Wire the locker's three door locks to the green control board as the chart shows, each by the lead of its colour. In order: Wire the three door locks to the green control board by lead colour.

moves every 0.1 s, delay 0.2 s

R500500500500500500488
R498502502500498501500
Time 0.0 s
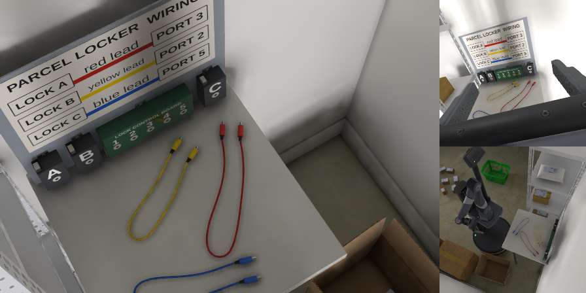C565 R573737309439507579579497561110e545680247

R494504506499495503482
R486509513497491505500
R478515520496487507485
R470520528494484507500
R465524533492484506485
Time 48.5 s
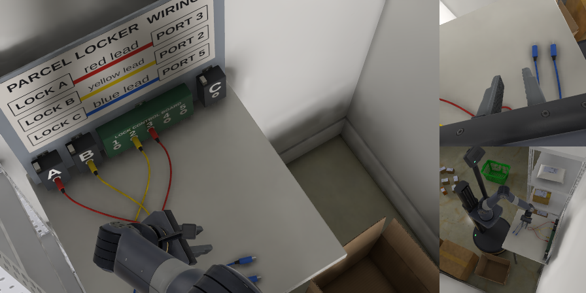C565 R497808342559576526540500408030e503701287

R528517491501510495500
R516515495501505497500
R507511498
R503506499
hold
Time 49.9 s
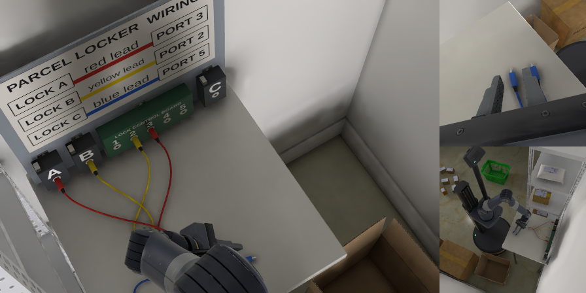C565 R512818337569571514520500402030e503706294

R505507503
R506512504500499500500
R505515504
R504515503500499500500
R503513502
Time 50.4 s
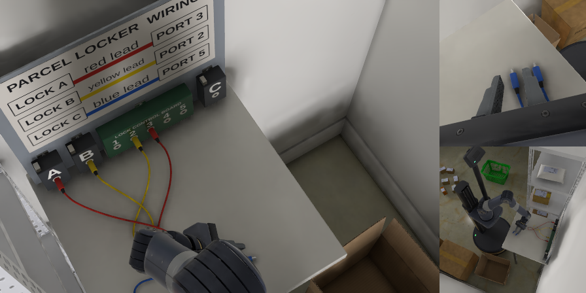C565 R514822338569571515521500402030e502708296

R502510500
R501508500
R501505500
R501503500
hold
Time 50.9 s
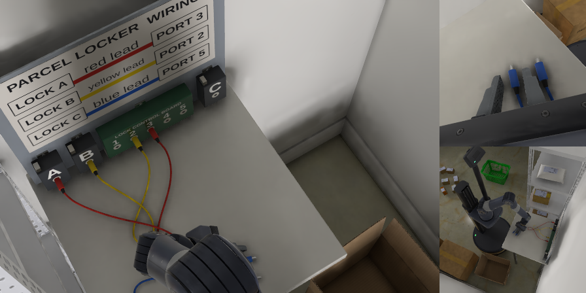C565 R514828339569571515521500402030e500712300

hold
R501499499500500500470
hold
hold
hold
hold
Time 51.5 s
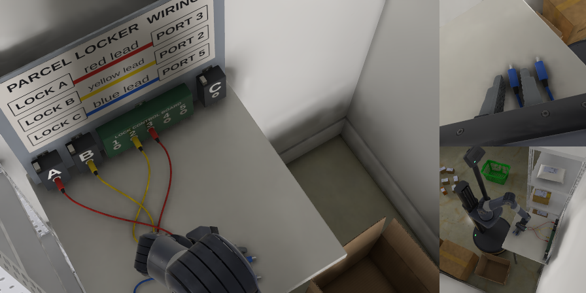C565 R514829339569570515521500402021e500713300

hold
hold
R501496500
R501491500
R501485499
R501481499
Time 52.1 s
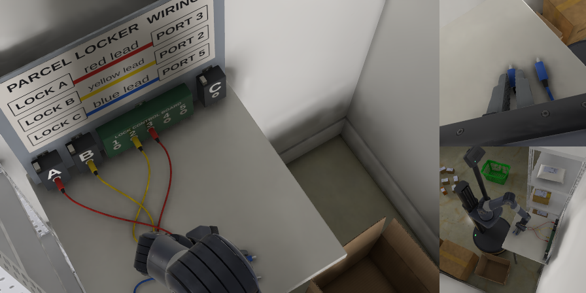C565 R514827339569571515521500402011e500713300

R501483499
R501489500
R501494500
hold
hold
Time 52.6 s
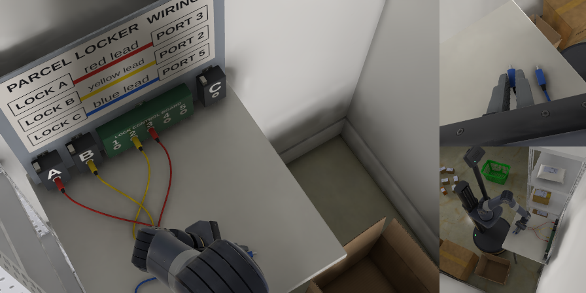C565 R514820339569571515521500402011e503708296

hold
R500493501500499501500
R499485505499497500500
R496479516498491499500
R492477527496484499500
R489480536494478498500
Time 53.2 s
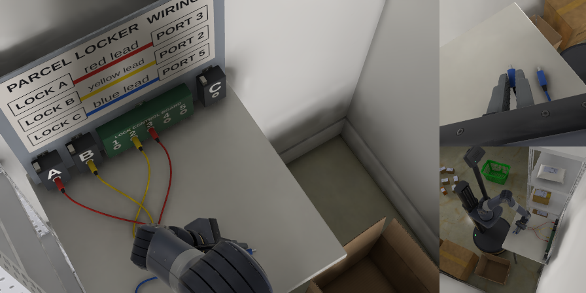C565 R514817340569571516523499403011e504705295

R487485542494474497500
R486490543494472496500
R486494542494470495500
R486497541495469495500
R485500540496469494500
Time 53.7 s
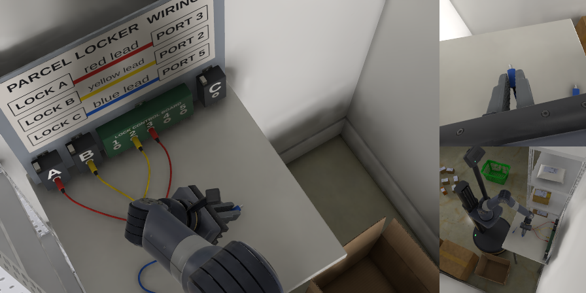C565 R508807360562570536560487421011e507704295

R485502538497469493500
R485503537497468493500
R486504536498468492500
R486506535499468492500
R486508532500468492500
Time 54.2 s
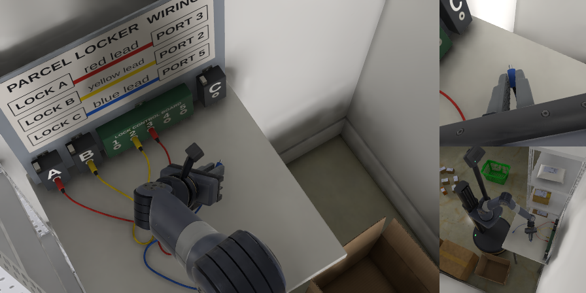C565 R500807382542568560591472469011e509706299

R486509529500469492500
R487509525501472493500
R488509522502475495500
R490509519502480496500
R491509516502484497500
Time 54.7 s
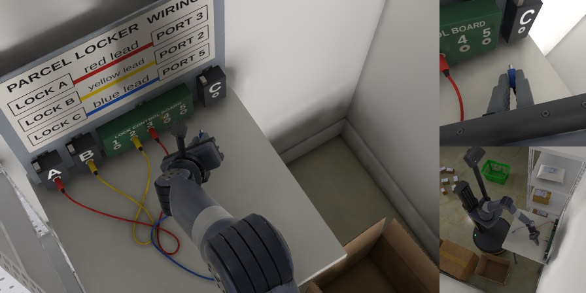C565 R493811399513564576587456522011e512711306

R492509514501488498500
R493507513501493499500
R494504509501497500500
R496501506
hold
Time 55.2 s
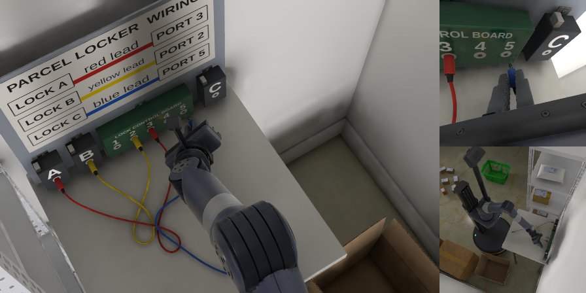C565 R488816408497562579576450542011e514717313

R500499500
hold
hold
R500500502500499500500
R498500504499499500500
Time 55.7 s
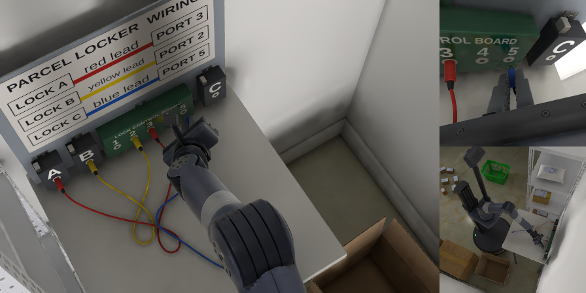C565 R487817410495561579575450543011e513718314

R498499504
R498499503
R498499504
R497499505
R497500505
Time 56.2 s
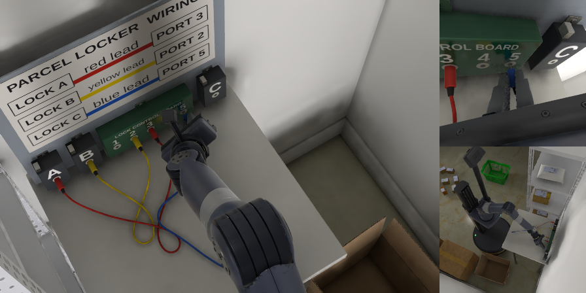C565 R486817412495562578575450544011e513719315

R496500506
R496500507
R496500507
hold
hold
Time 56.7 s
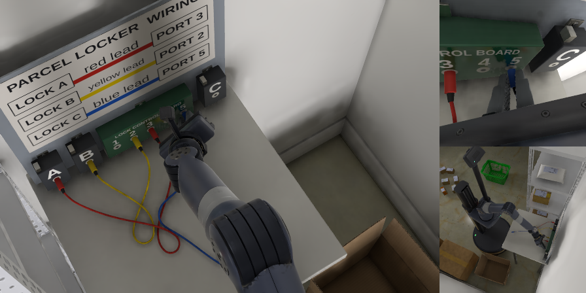C565 R485817414496562578575450544011e513721315

R500499501
R501499498
hold
R501499498
hold
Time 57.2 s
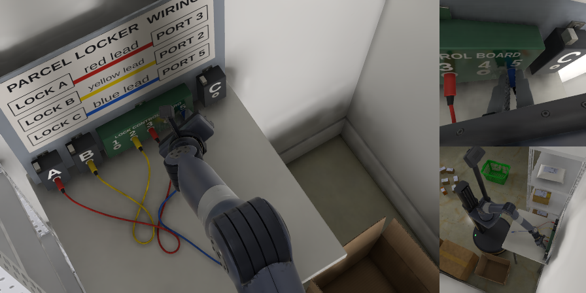C565 R484817414495562579575450544011e513721315

hold
R501499498500500500511
hold
hold
hold
R503497497500500500508
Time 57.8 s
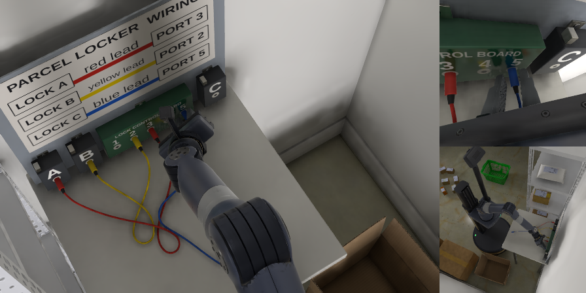C565 R484817414495562579575450544022e513721315

R505491494
R508484487500502500500
R512479479499507501500
R514478473499514503500
R515482472498522505500
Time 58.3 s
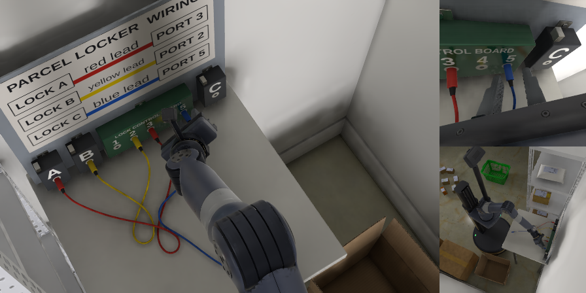C565 R486814411496562579575450543030e514717313

R515487472498529506500
R514491472498531506500
R513494471499532506500
R513495471500532506500
R513496470500532506500
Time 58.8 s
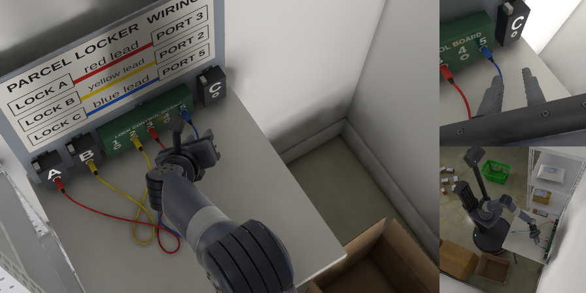C565 R494805395526565572592460503030e511708303

R513497469501532506500
R513498468502533506500
R514498468503533506500
R514499466504532505500
R513500465504532504500
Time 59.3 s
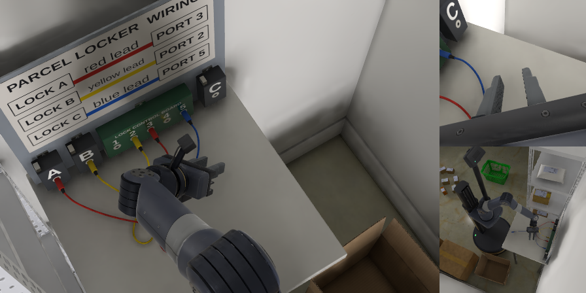C565 R500803379554568549581472448030e506708299

R513501465505532504500
R513503464505531503500
R514504463505531502500
R513504462506531502500
R513506461506531501500
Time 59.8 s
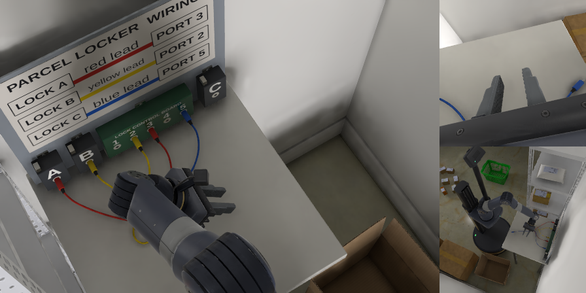C565 R506804359569570518540484410030e505708299

R513508459506530501500
R513510460506528500500
R512512461505526499500
R511515466504521499500
R508517473503514500500
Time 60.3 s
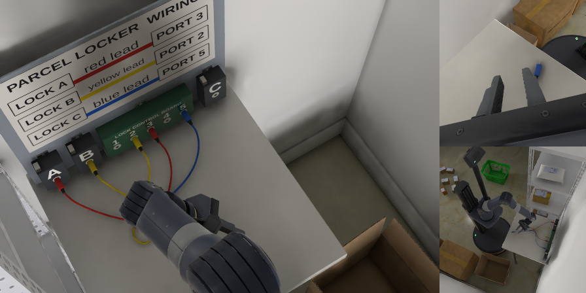C565 R512809338570571488486496401030e506707298

R506517481501509500500
R503514490
R502508497
R501503499
hold
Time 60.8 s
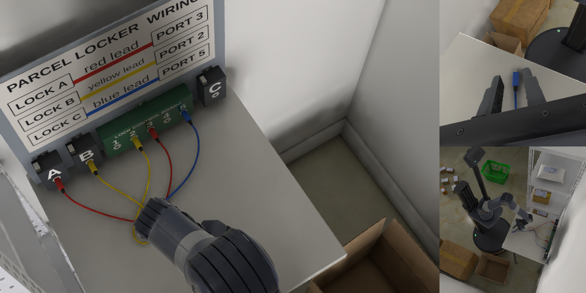C565 R515817327567571477467500405030e506708300

R501500499
hold
R502501500
R505504500
R508509500
R509514499500499500500
R507515499
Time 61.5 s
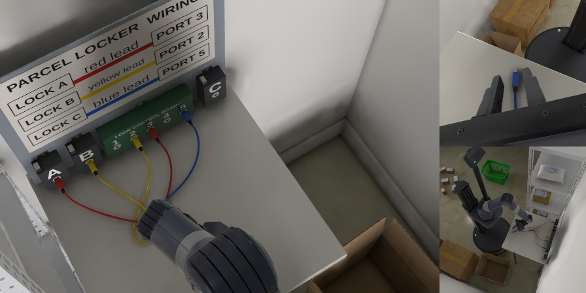C565 R516819327567571477468500405030e506709301

R504514500
R502512500
R502510500
R501507500
R501504499
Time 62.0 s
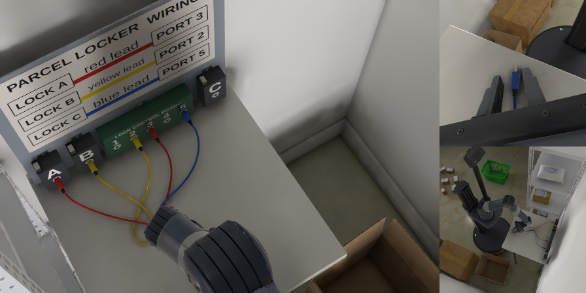C565 R518826327567570477468499405030e505713305

R501502499
hold
hold
R500499500501500500470
hold
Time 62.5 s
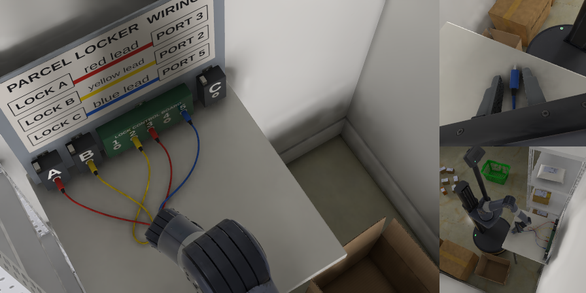C565 R519829327567571477468500405030e504715306

R501499499
hold
hold
hold
hold
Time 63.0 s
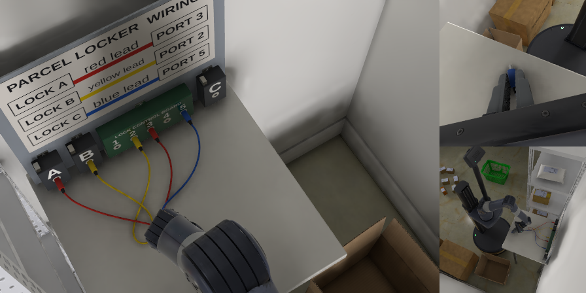C565 R518828327567571478468500405011e504715305

R501496500
R501491500
R501485499
R501481499
R501483499
R501488499
hold
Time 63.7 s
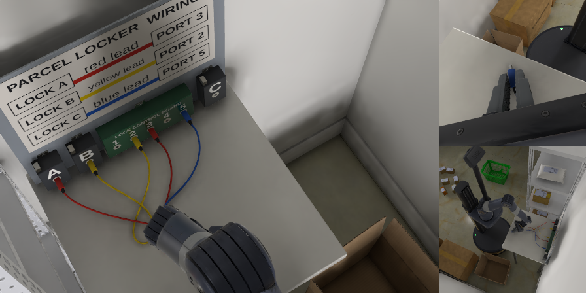C565 R518823327567571478469500405011e506711303

R501498500
hold
hold
R501494502501499501500
R500487506504496503500
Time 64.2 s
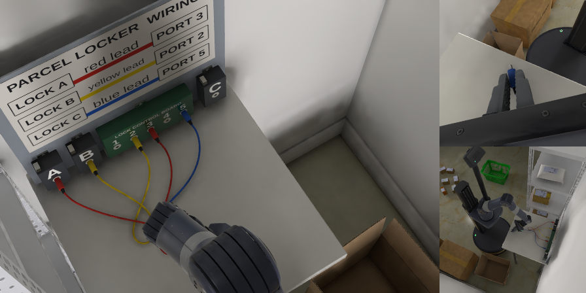C565 R519820327567571478468500405011e507709301

R500482515507491505500
R500479527510484507500
R499482538512478507500
R498486544513473506500
R498490547511471504500
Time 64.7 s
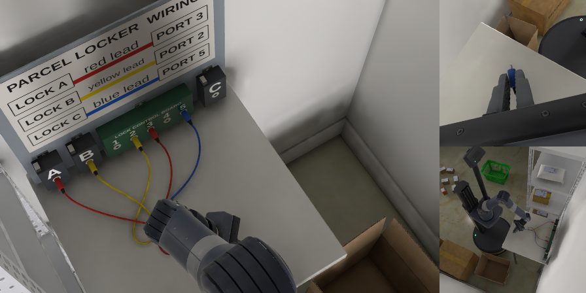C565 R518812337563577499486510402011e511702295

R497492547509470503500
R496495547508469501500
R496496546507469500500
R495498545505469499500
R495500544504469498500
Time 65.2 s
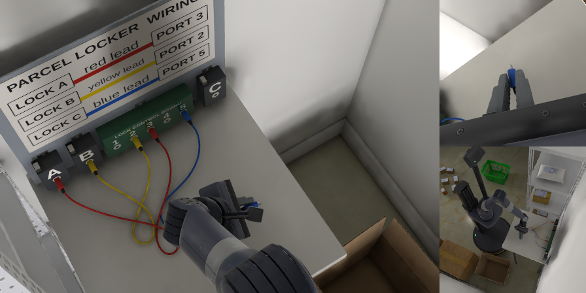C565 R517807360549577540533526409011e517697291

R495501544504469498500
R495502542503468497500
R494503540503468496500
R493504539503469495500
R493505536502469494500
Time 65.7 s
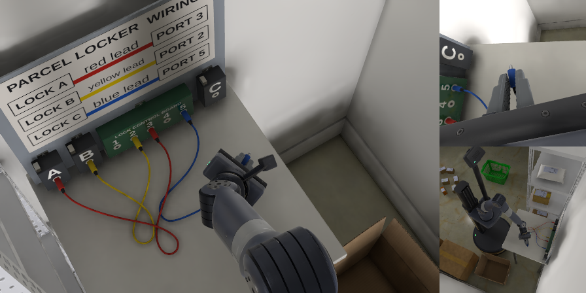C565 R514807386517571568582528450011e523698297

R492505535502469494500
R492506533502469493500
R492507530502470492500
R492507527502472492500
R492506524502475492500
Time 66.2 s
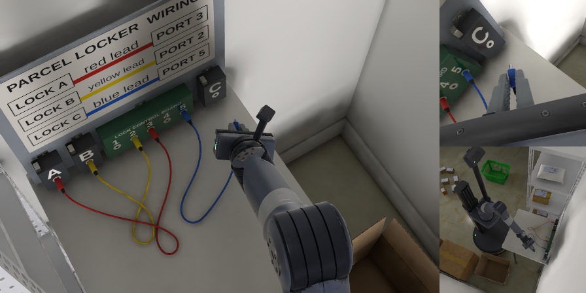C565 R511811405485569570599517505011e531706309

R493506520502479493500
R493507516502482494500
R493507514502487496500
R493506513501491497500
R495504509501495499500
